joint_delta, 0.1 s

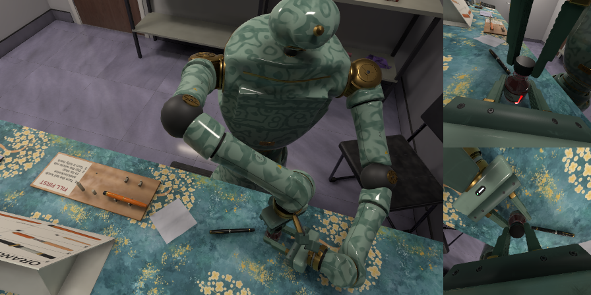R joints 127 10 -117 91 -91 79 -161, 525 -7 847, 1 1 -100, 50 -87 0, 29. L joints 77 13 -67 51 -84 107 -131, 524 -10 792, -55 -78 -31, -82 58 0, 45. Torso joints 174. Base. Camera 811 -174 1563, -62 1 -79, -3 100 3

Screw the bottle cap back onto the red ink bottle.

R497499499500498497503495 L500500500500500500500491 B500500500
